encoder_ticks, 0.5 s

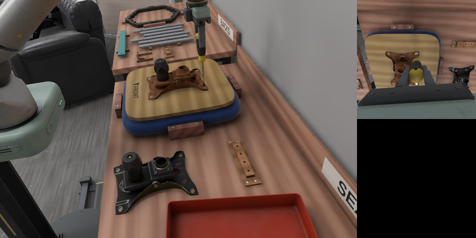R joints 8 49 41 72 -32 70 -151, 648 159 263, 0 0 -100, 9 -100 0, 31. Torso joints 558. Base. Camera 492 -770 624, 4 81 -58, 99 -13 -11
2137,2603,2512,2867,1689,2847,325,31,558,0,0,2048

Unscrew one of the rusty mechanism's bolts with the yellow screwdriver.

2050,2565,2348,2859,1821,2819,1014,21,558,0,0,2048
